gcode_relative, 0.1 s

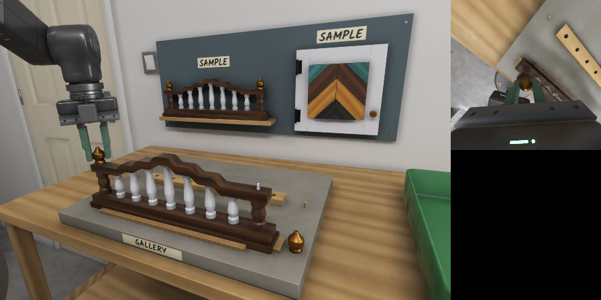R 426 -9 155, -1 0 -100, 40 -92 0, 26. Camera -130 -328 327, 95 7 -30, 5 -100 -5

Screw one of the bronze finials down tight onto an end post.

G91 G1 X-0.1 Y0.3 Z-0.1 A0.0 B0.0 C-11.9 S0.2
